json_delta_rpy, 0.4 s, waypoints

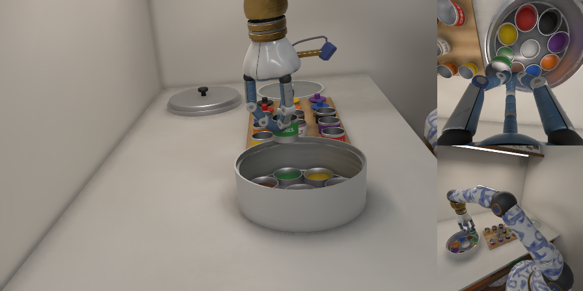R 550 272 120, -5 -7 -100, 49 87 -9, 0, tips 0 -8 147, 4 4 145, -5 4 145. Base. Camera 547 1025 388, 13 -92 -37, -99 -10 -10

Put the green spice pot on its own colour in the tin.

{"arm": {"position": {"x": 1.4, "y": -0.8, "z": -23.4}, "grip": 0.04, "thumb": {"thumb_x": 0.0, "thumb_y": 18.0, "thumb_z": -11.0}, "index": {"index_x": -8.5, "index_y": -15.6, "index_z": -9.5}, "middle": {"middle_x": 9.5, "middle_y": -12.6, "middle_z": -9.0}}, "base": {"forward": 0.0, "left": 0.2, "turn_left": 0.0}}
